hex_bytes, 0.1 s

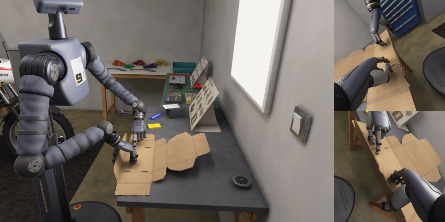R -200 664 986, -9 99 -6, 83 11 55, 71, tips 15 4 124, 21 89 125, 4 90 125, -12 89 122, -28 91 108. L -160 684 1200, 1 99 -10, -14 10 99, 0, tips 33 -78 95, 29 -112 120, 6 -40 64, -10 -37 59, -21 -37 55. Base. Camera 1487, 1 37 93, 100 -2 0

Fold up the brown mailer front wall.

7FD8058287F57F87E845D800800800800800800800800800800800800800800800800800800800800800FFF800800800800800800800800800800800800800800800800800800
